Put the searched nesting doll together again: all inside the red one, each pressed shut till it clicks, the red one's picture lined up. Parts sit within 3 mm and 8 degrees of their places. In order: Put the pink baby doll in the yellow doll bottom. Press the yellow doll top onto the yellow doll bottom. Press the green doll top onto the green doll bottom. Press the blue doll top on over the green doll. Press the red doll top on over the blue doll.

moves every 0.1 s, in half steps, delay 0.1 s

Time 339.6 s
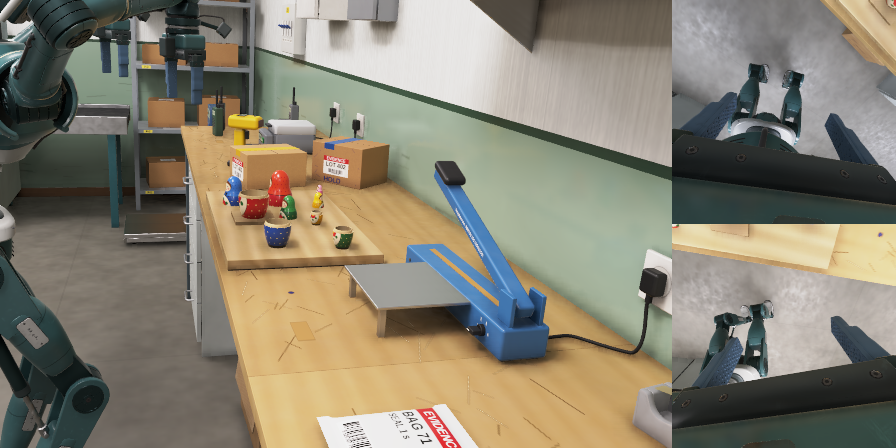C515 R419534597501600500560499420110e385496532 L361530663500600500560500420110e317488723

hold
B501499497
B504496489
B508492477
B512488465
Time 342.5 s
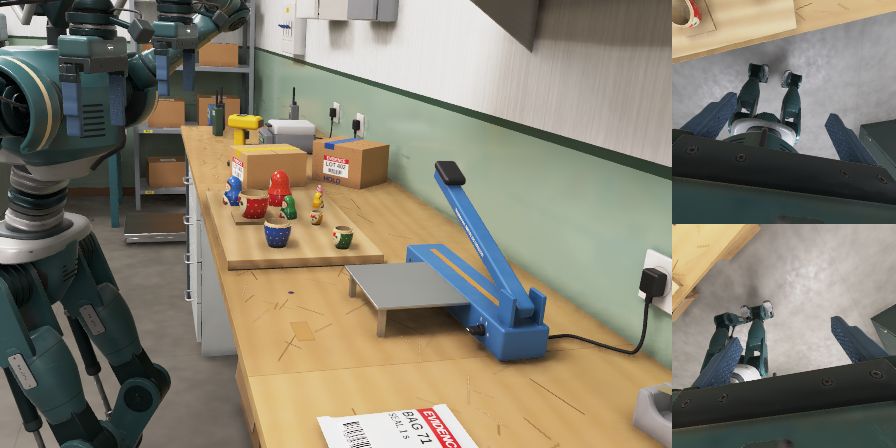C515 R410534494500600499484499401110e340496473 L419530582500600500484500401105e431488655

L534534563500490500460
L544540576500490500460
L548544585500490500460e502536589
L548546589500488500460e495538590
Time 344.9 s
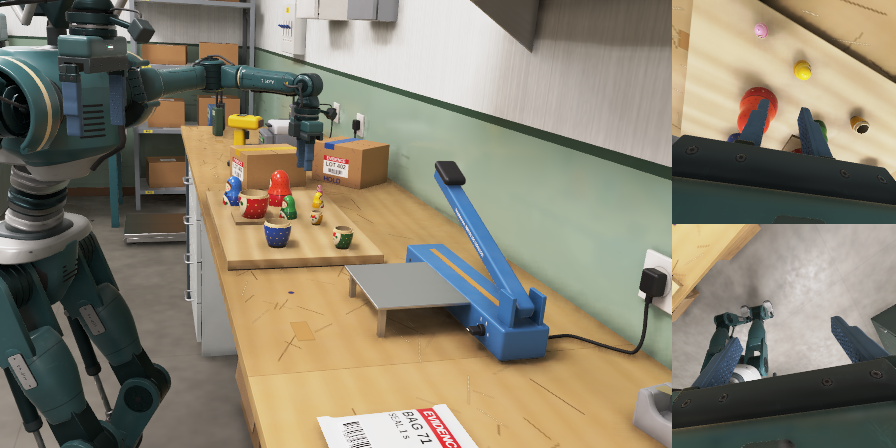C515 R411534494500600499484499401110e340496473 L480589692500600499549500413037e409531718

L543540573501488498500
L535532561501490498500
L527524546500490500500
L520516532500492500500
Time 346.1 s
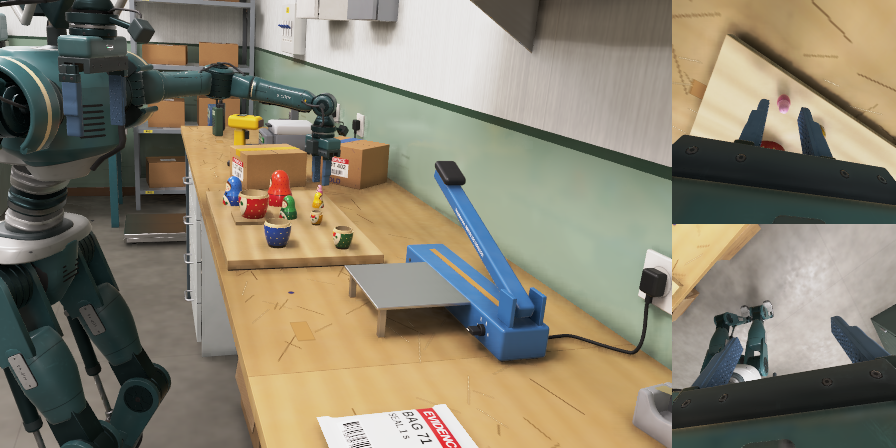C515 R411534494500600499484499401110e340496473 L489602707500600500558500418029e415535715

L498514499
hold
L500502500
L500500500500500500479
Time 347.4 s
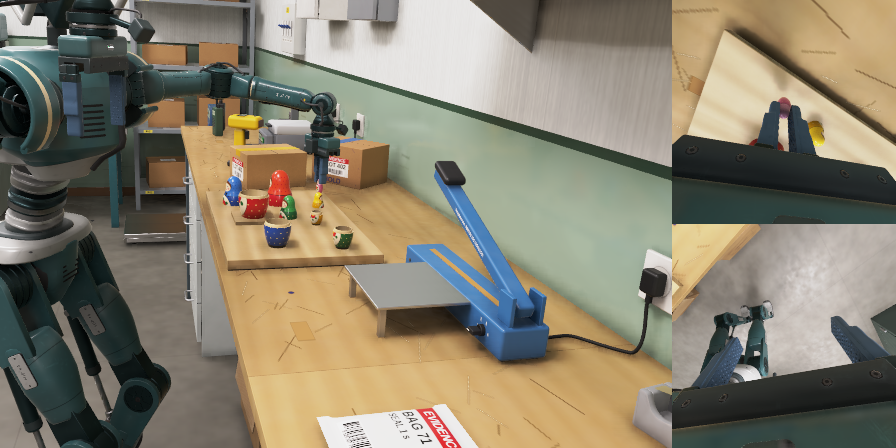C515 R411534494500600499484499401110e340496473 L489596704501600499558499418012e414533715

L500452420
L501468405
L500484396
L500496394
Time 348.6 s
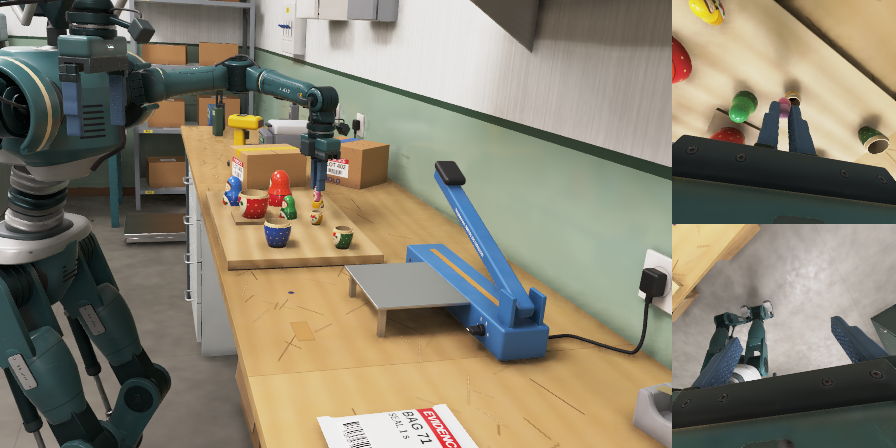C515 R411534494500600499484499401110e340496473 L488591646500600500557500418012e432528697

L501502479
hold
hold
hold
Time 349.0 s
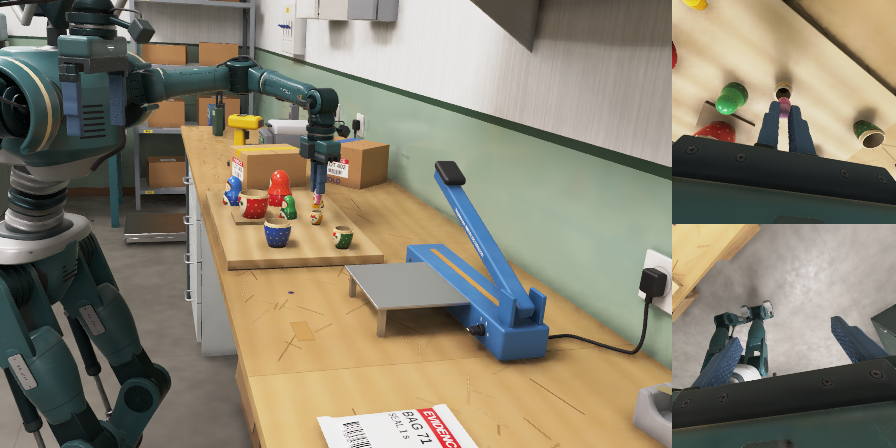C515 R411534494500600499484499401110e340496473 L488591644500600500557500418012e433528695

L500500500
L500502500
L500516500
L499534502
L499544502
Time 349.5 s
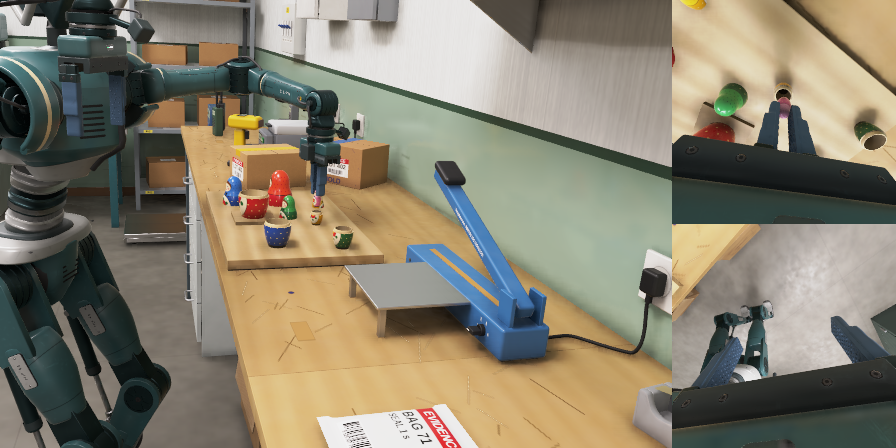C515 R410534494500600499484499401110e340496473 L488595644500600500557500418012e434530695

L500542500
L500536500
L500524500
L500514500
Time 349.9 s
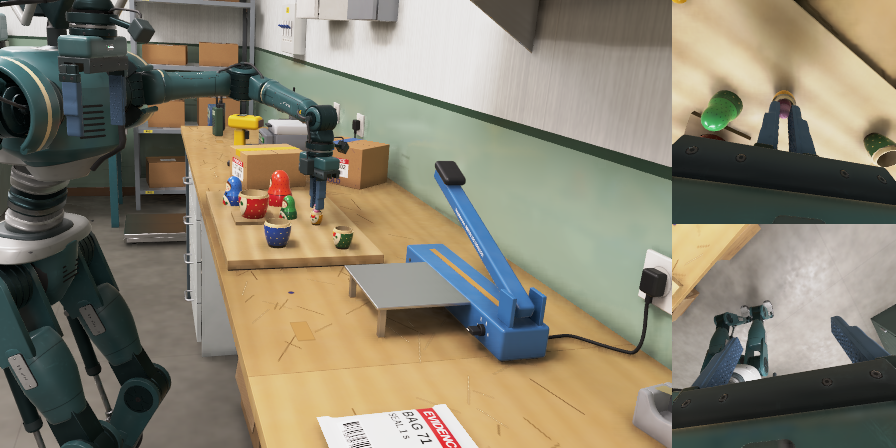C515 R411534494500600499484499401110e340496473 L488602644500600500557500418012e434533695

L500504500
hold
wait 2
L500500500500498500515
hold
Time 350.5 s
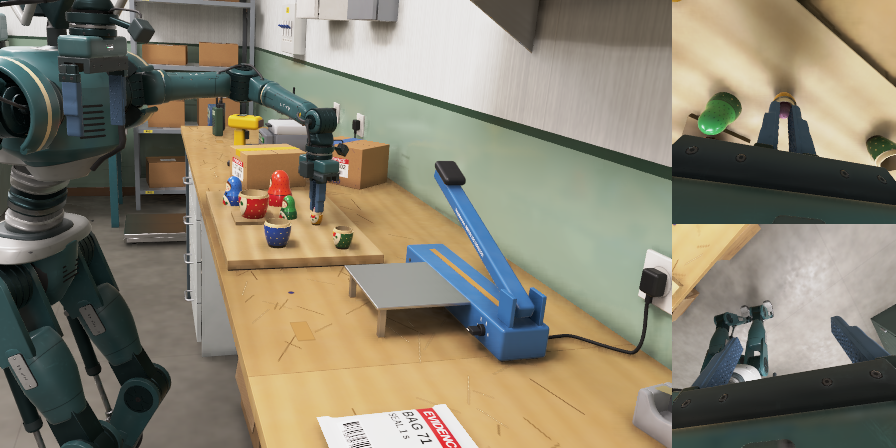C515 R411534494500600499484499401110e340496473 L488603644500600500557500418012e434533695

L500500500500500500500
hold
L500496500500500500519
L501476503
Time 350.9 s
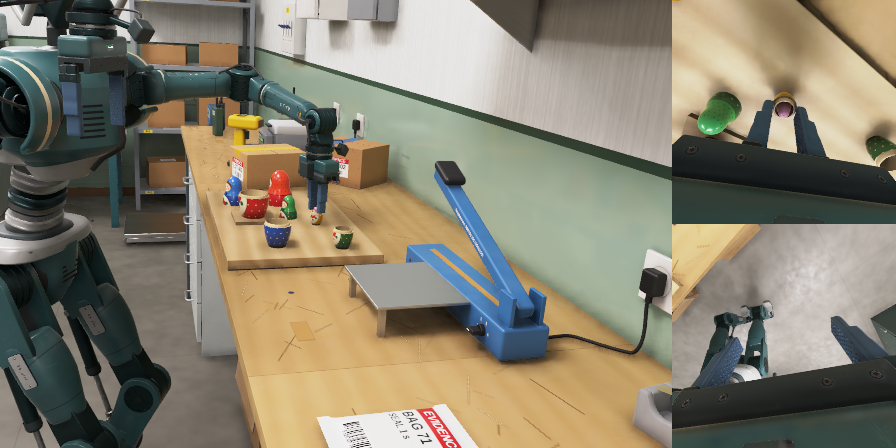C515 R411534494500600499484499401110e340496473 L488603644500600500557500418031e434533695

L500454509
L501448527
L499458548
L500482575e469490538
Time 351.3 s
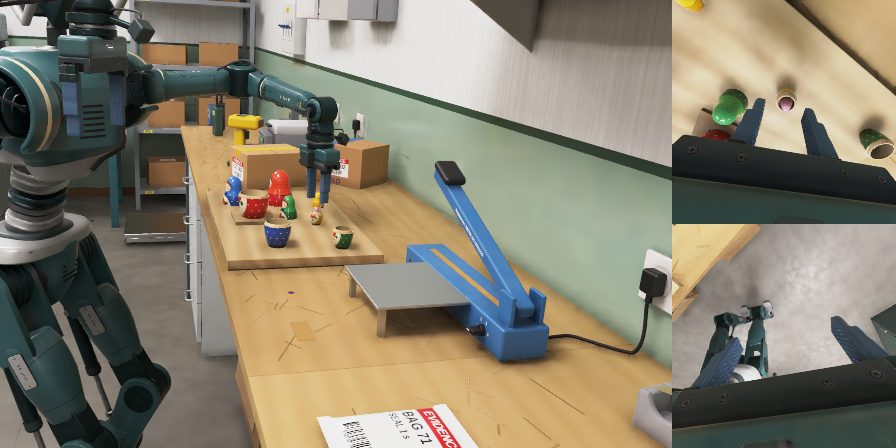C515 R410534494500600499484499401110e340496473 L488594648500600500557500418046e431530699

L499502595e461498546
L500516606e459506545
L499520606
L500516593
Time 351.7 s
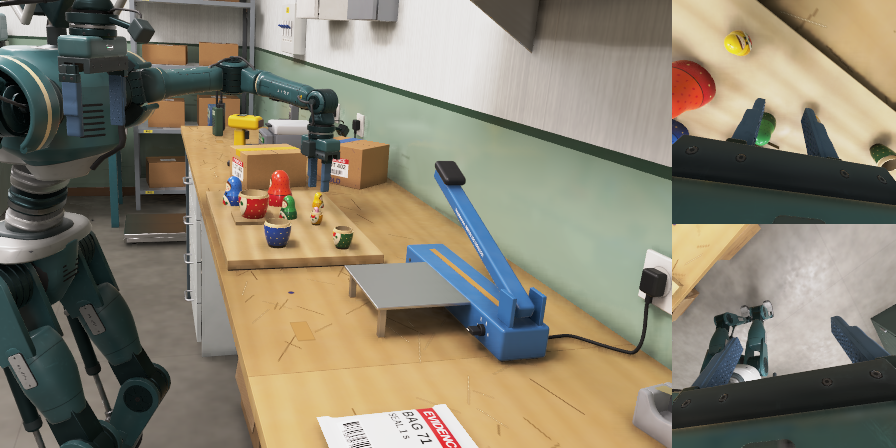C515 R411534494500600499484499401110e340497473 L488595668500600500558500418046e423531708

L500512580
L500510560
L499508544
L500504522
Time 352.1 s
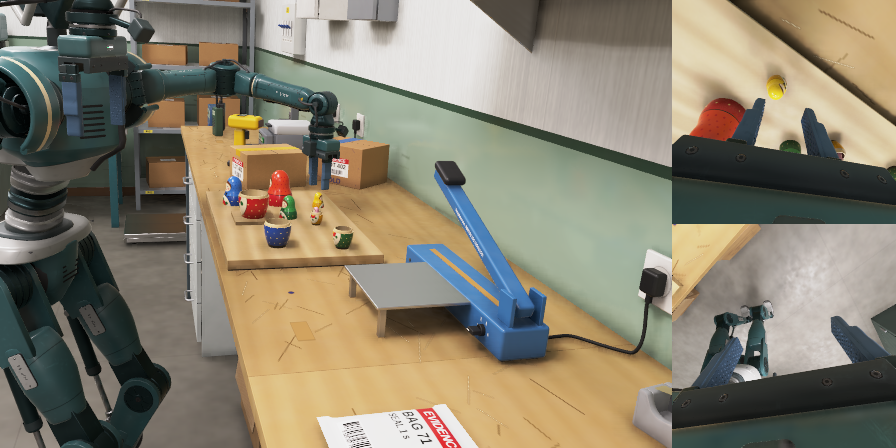C515 R411534494500600499484499401110e340496473 L488597683500600500557500418046e418532712

hold
hold
hold
L500520500
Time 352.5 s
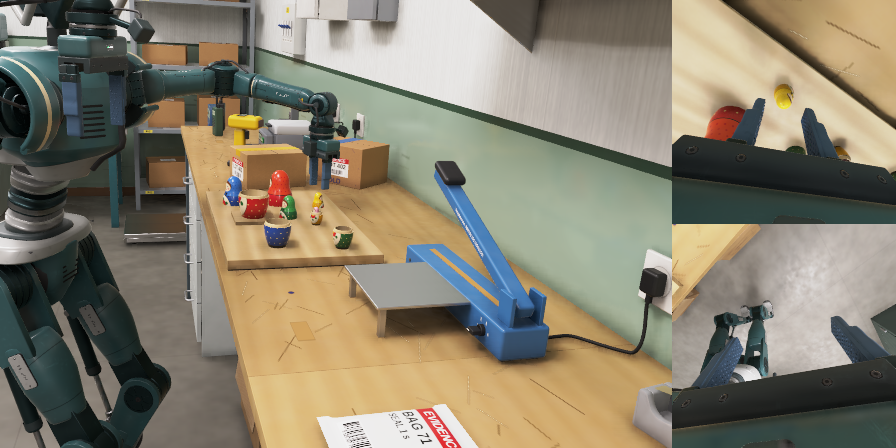C515 R411534494500600499484499401110e340496473 L488597685500600500558500418046e418533712

L500536500500500500491
L500540500
L500530500
L498516499
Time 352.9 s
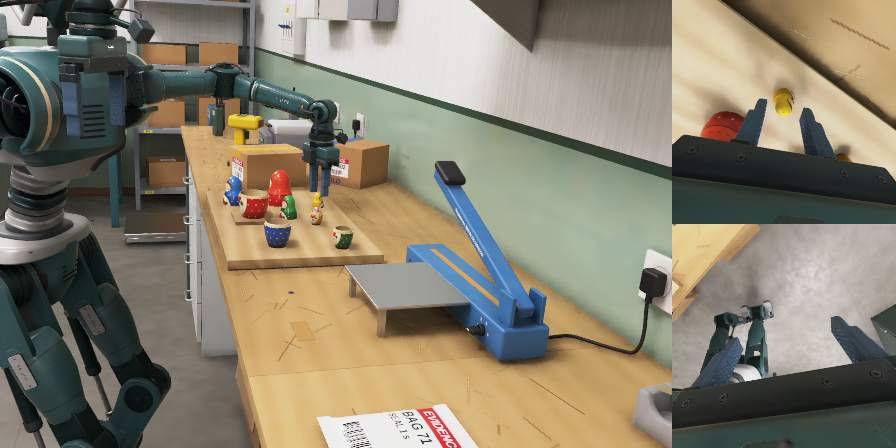C515 R411534494500600499484499401110e340496473 L488604685500600500557500418037e419535712

L500506500
hold
L500500500500500500474
hold
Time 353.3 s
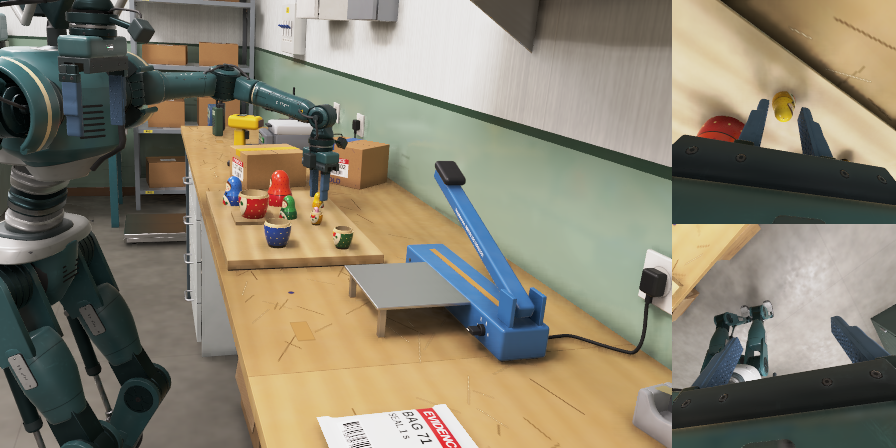C515 R411534494500600499484499401110e340496473 L488605685500600500558500418033e419535712

hold
hold
hold
hold
L500482491
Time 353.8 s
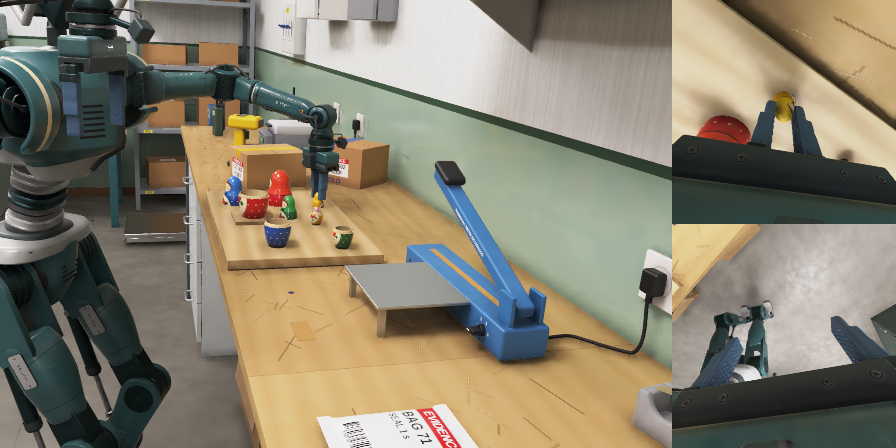C515 R411534494500600499484499401110e340496473 L488605685500600500558500418021e419535712

L500464476
L501456452
L499460431
L501466414e532478471
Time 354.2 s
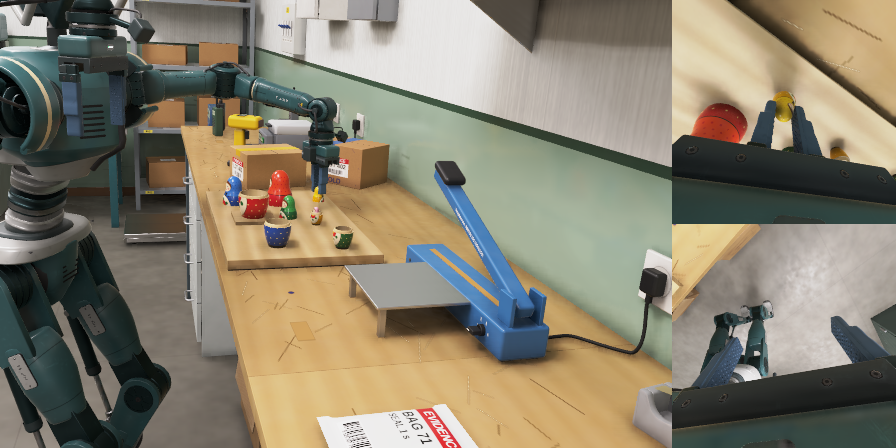C515 R410534494500600499484499401110e340496473 L488598678500600500558500418021e421533710

L501472405
L501476405
L499482409
L500486420
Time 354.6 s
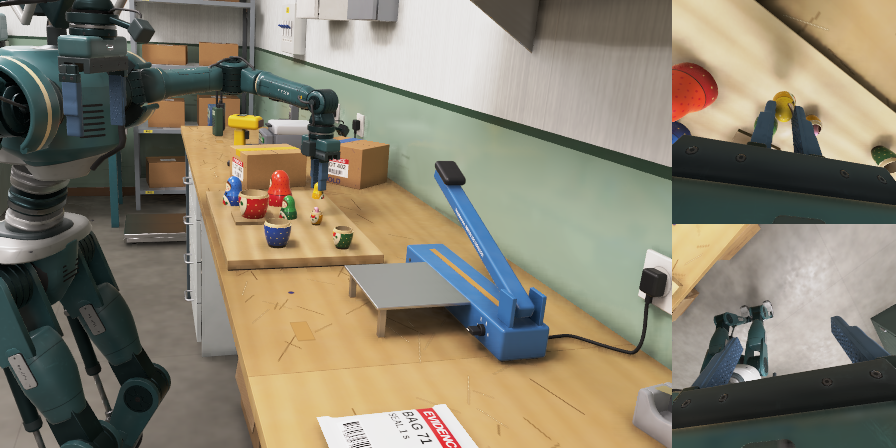C515 R411534494500600499484499401110e340496473 L488593658500600500558500418021e428529702

L501490432
L502492450
L500494462
L500498480
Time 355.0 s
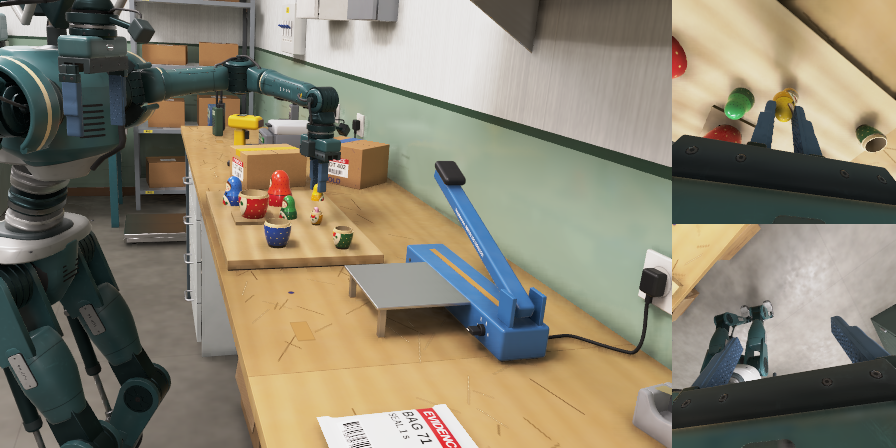C515 R411534494500600499484499401110e340496473 L488590645500600500558500418021e433528696

hold
hold
hold
hold
hold
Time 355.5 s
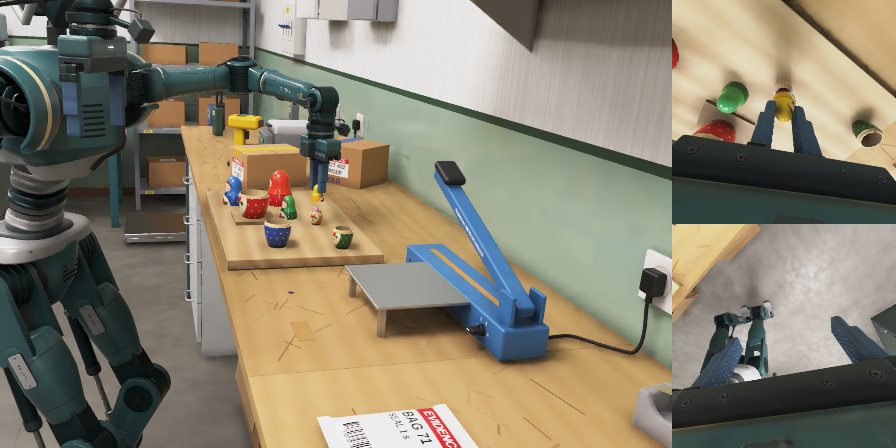C515 R411534494500600499484499401110e340496473 L488590644500600500558500418021e433528695

L499500502
hold
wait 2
L500514500
L500528500
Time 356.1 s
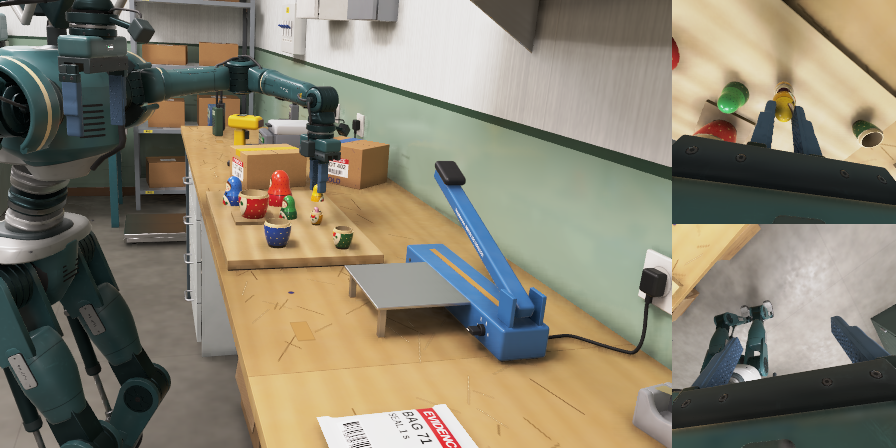C515 R411534494500600499484499401110e340496473 L488590644500600500558500418021e433529696

L499532502
L499524502
L500518500
L500514500
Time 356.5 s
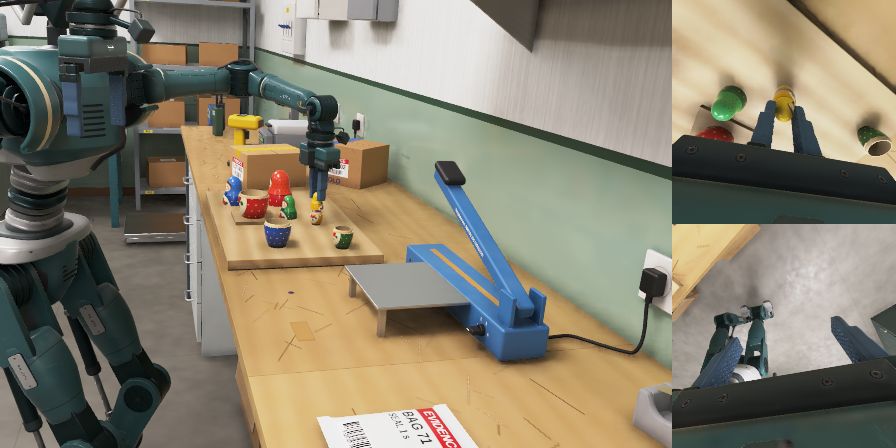C515 R411534494500600499484499401110e340496473 L488596644500600500558500418021e434531696

L500510500
L500508500
hold
L500502500
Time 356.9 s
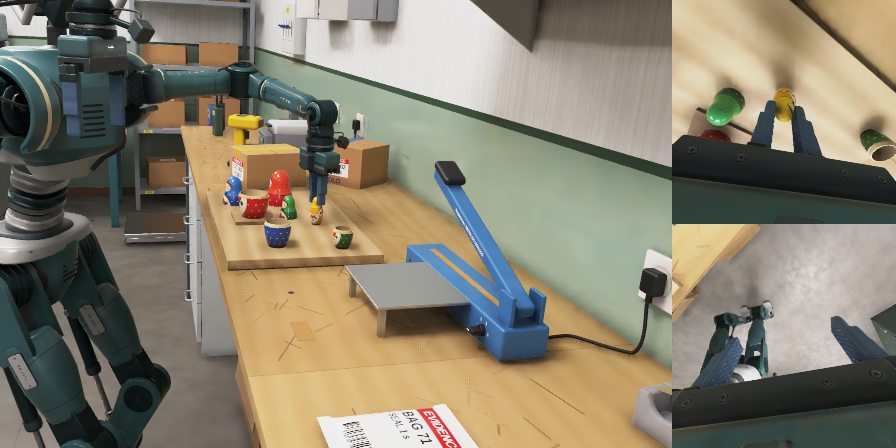C515 R411534494500600499484499401110e340496473 L488598644500600500558500418021e434532695

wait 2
L500504500
L500506500
L500508500
L500510500
L500510500
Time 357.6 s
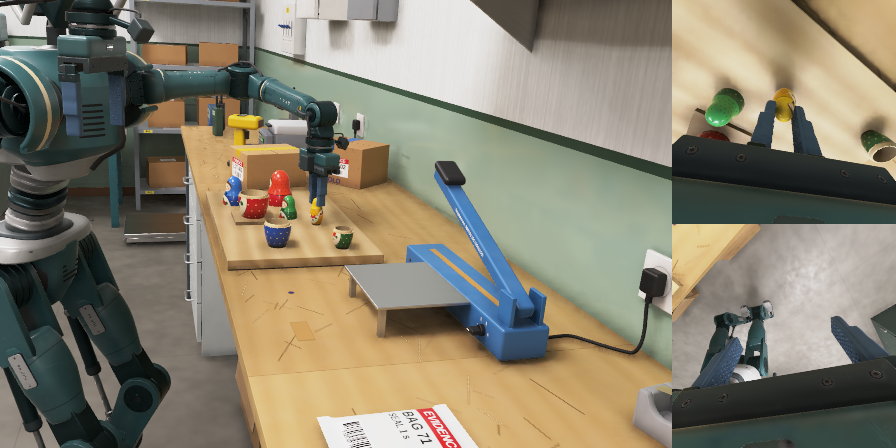C515 R410534494500600499484499401110e340496473 L488599644500600500558500418021e434532695

hold
hold
L504492486
L512474470e513482477
L521458446
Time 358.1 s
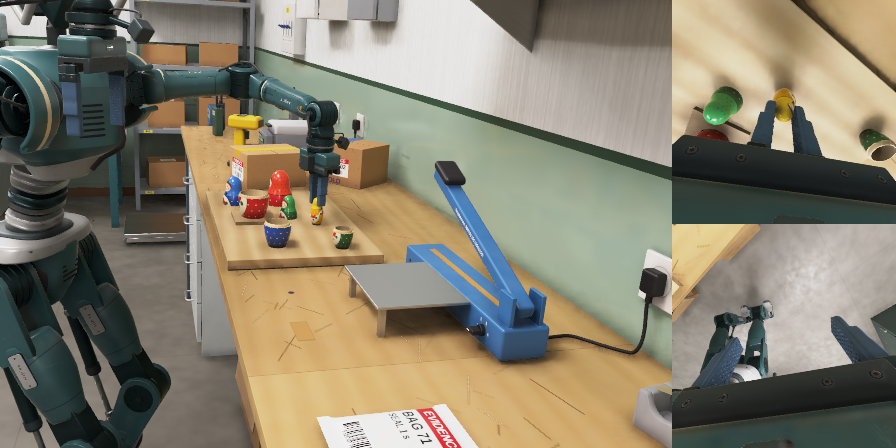C515 R411534494500600499484499401110e340496473 L489597641500600500558500418021e435530693

L528452427
L532454413
L535458408
L536462406
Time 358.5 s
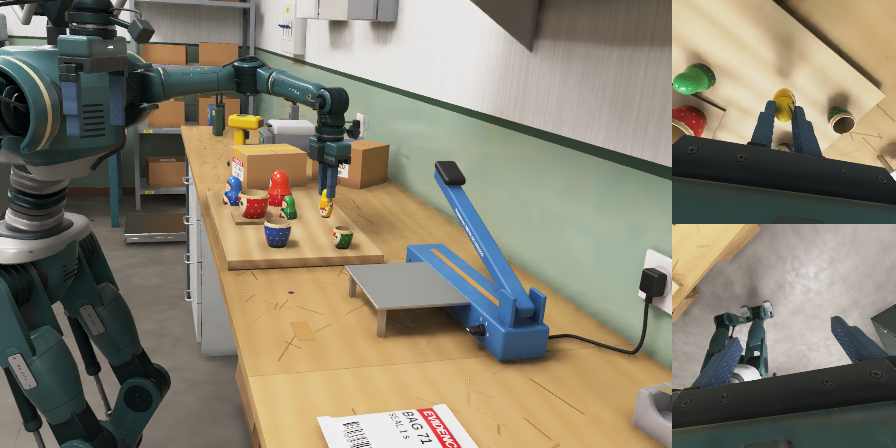C515 R411534494500600499484499401110e340496473 L496587624500600500558500418021e443527677

L535468408
L530476417
L526486431
L519500451
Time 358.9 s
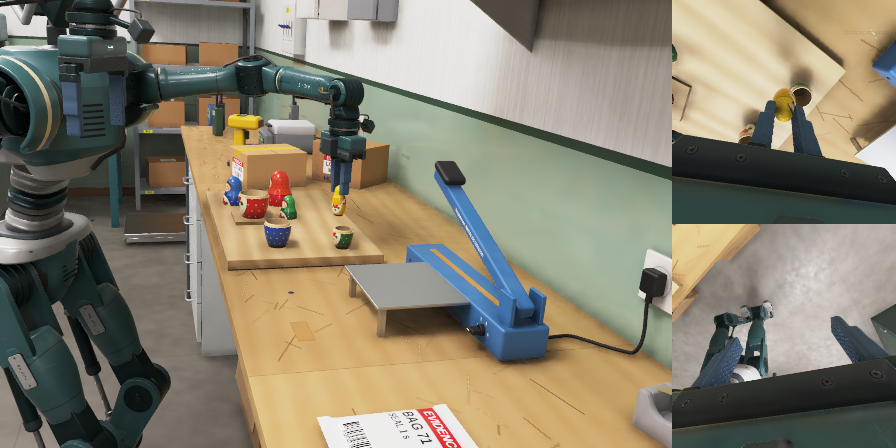C515 R411534494500600499484499401110e340496473 L502582606500600500558500418021e447526658

L513512468
L507512486
hold
hold
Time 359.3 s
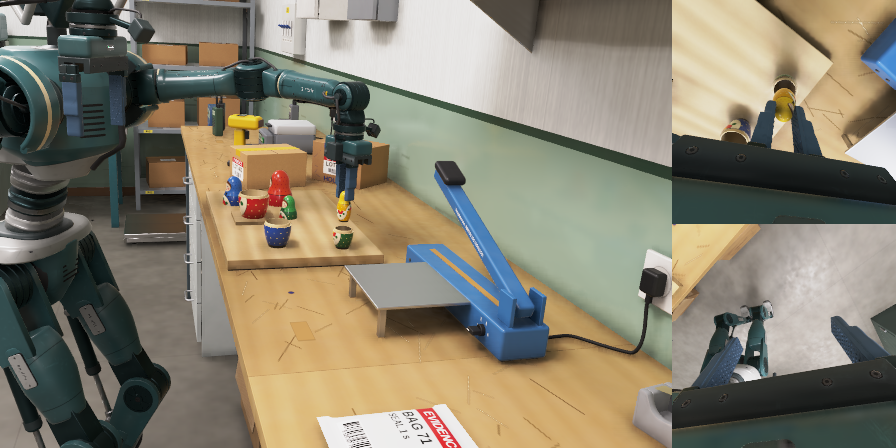C515 R411534494500600499484499401110e340496473 L504583602500600500558500418021e447527652

hold
L500520500
L501542498
L500556500
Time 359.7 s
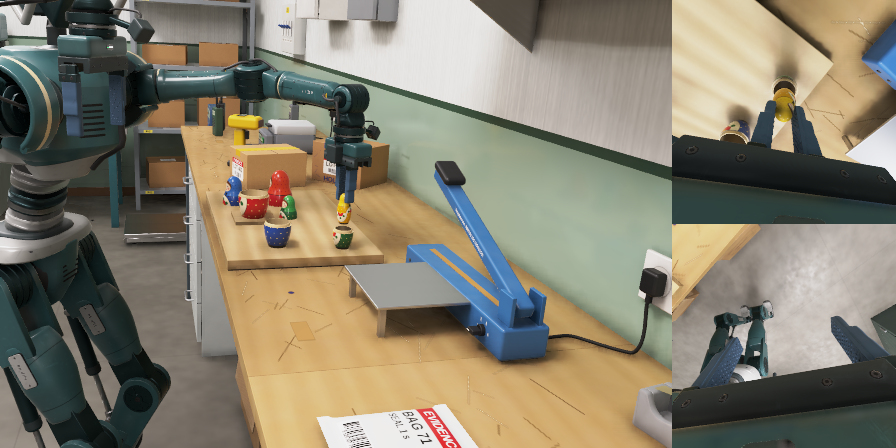C515 R410534494500600499484499401110e340496473 L504588602500600500558500418021e447529652

L502552501
L502544501
L500530500
L500516500
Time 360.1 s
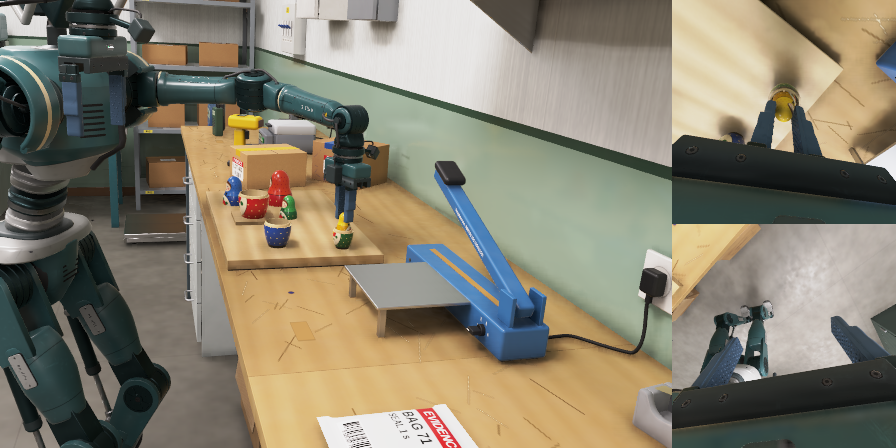C515 R411534494500600499484499401110e340496473 L504597602500600500558500418021e448534652

hold
hold
hold
L498500499500500500515
hold
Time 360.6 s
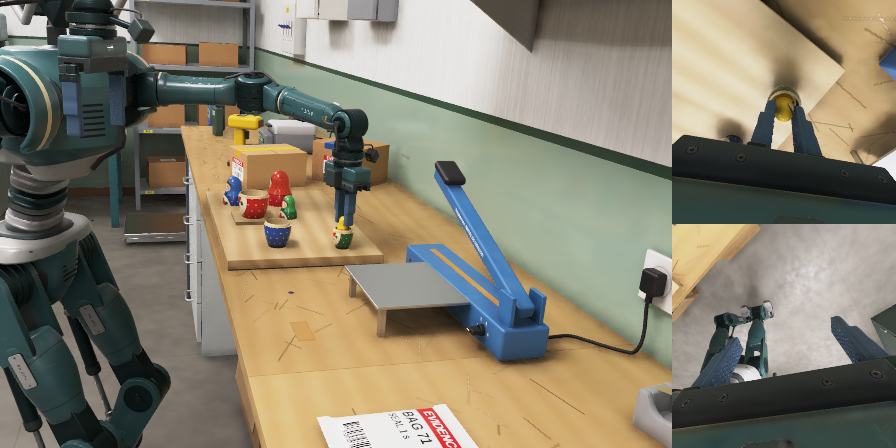C515 R411534494500600499484499401110e340496473 L504597602500600500557500418022e448534652

L500500500
hold
L499488502500500500519
L498466504
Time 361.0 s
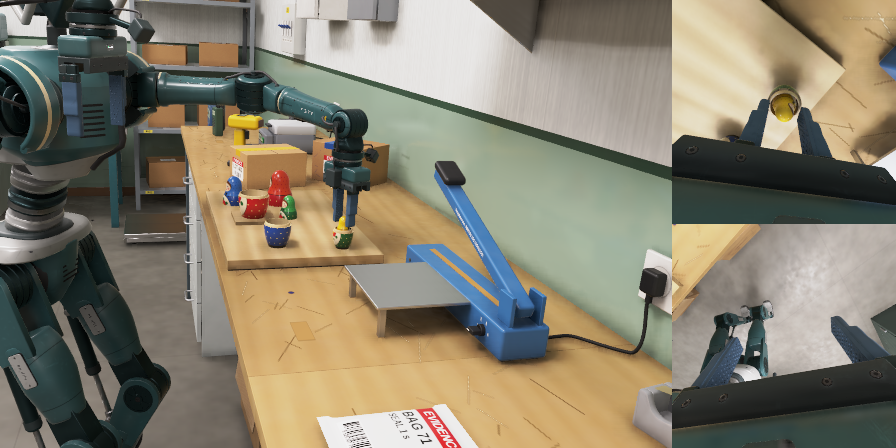C515 R411534494500600499484499401110e340496473 L504597602500600500557500418045e448534652

L491448514
L482448529
L469464552e490468573
L455486572
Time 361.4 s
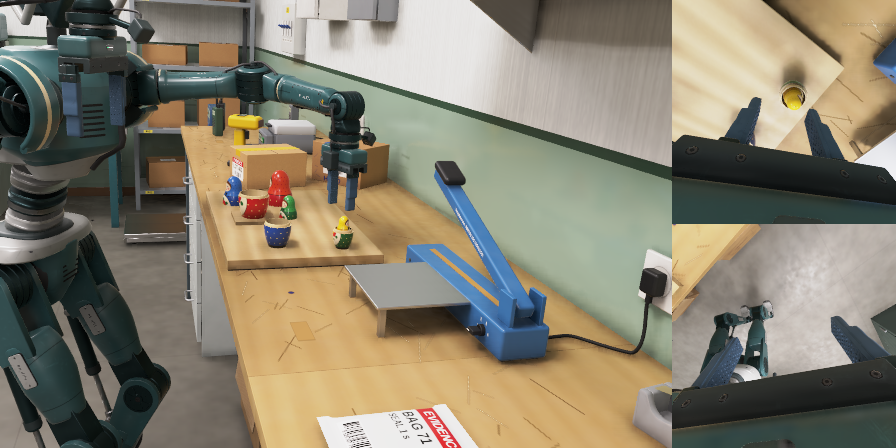C515 R411534494500600499484499401110e340496473 L500587608501600500558500418055e447528662

L446504585
L444512591
L442516594
L440516593
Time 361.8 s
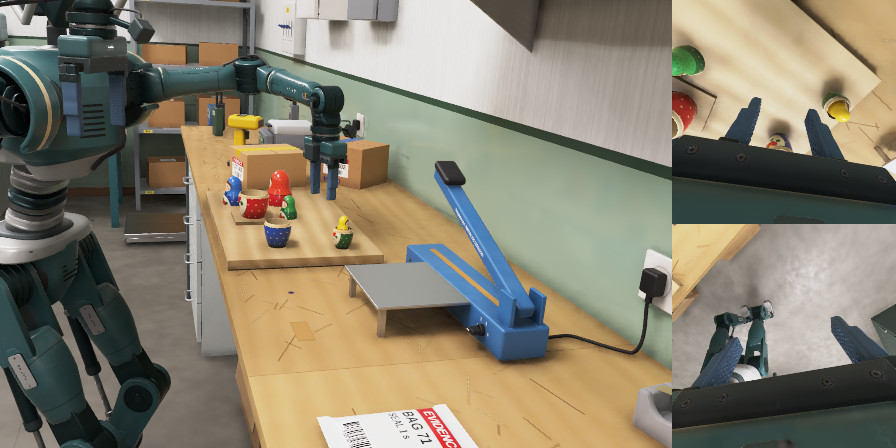C515 R411534494500600499484499401110e340496473 L488589627501600500558499418055e440527685

L441516592
L441514592
L446514585
L454512573e444506562
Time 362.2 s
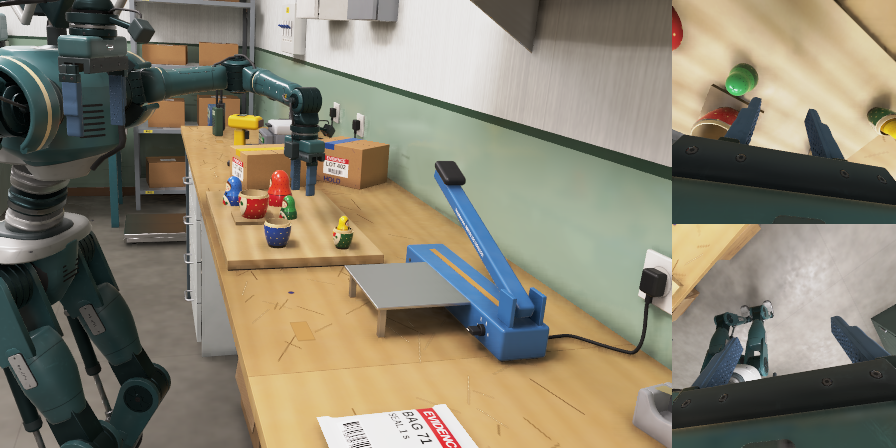C515 R411534494500600499484499401110e340496473 L476592646501600499558499418055e427529703

L464510558e454500545
L473506543
L483504527
L492502512
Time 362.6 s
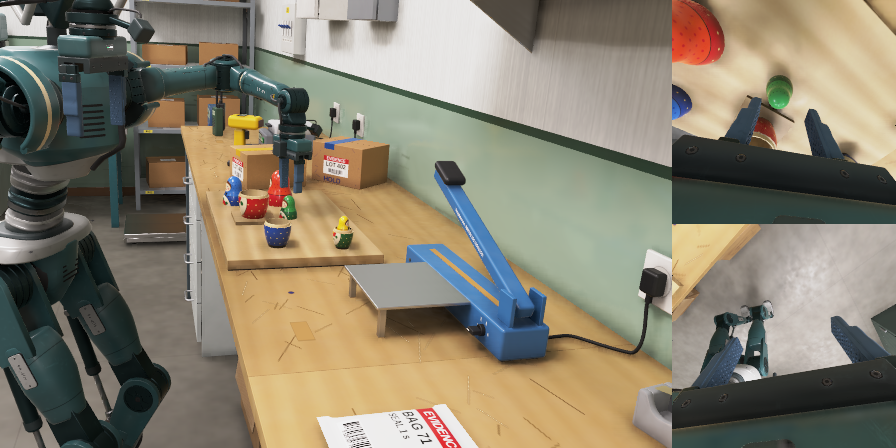C515 R410534494500600499484499401110e340496473 L470593656501600500557499418055e419529711

hold
hold
L500524500
L500546500500500500492
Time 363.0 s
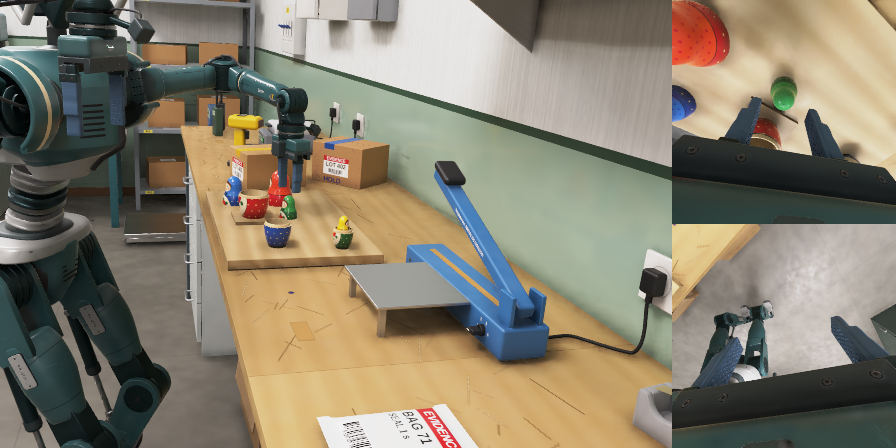C515 R410534494500600499484499401110e340496473 L470595656500600500557500418055e419530711

L500548500
L500538500
L500520500
hold
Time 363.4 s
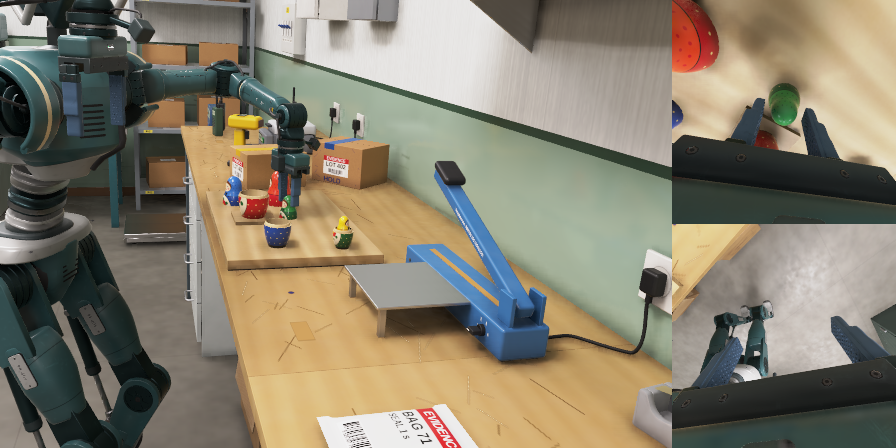C515 R411534494500600499484499401110e340496473 L470603656500600500557500418047e420532711

L500500500
L500500500500500500473
hold
hold
hold
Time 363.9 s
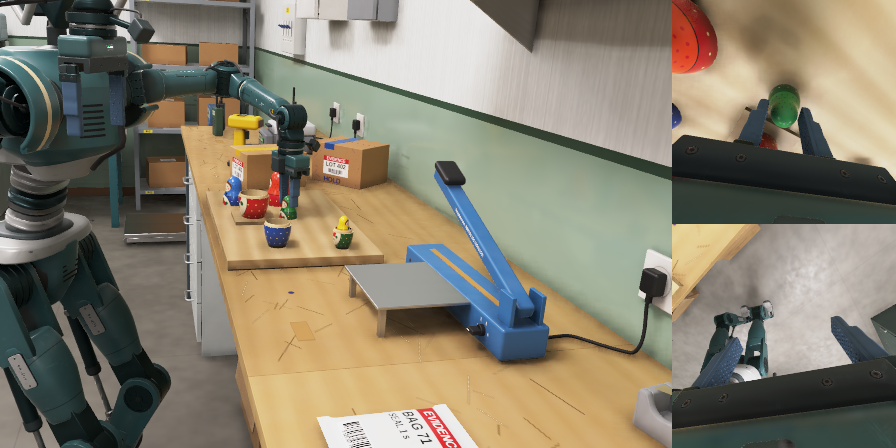C515 R411534494500600499484499401110e340496473 L470603656500600500558500418033e420532711

hold
hold
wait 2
L508484488
L517468473
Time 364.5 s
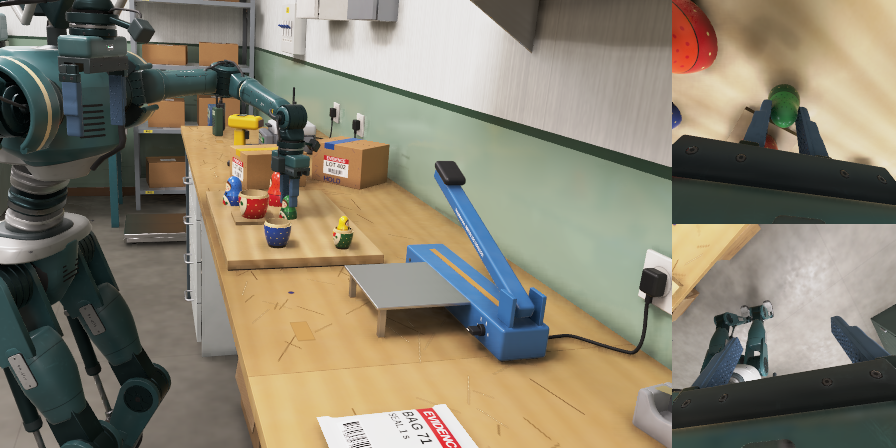C515 R411534494500600499484499401110e340496473 L470602655500600500558500418031e421532710

L531458453
L541458437
L546460427
L549462419
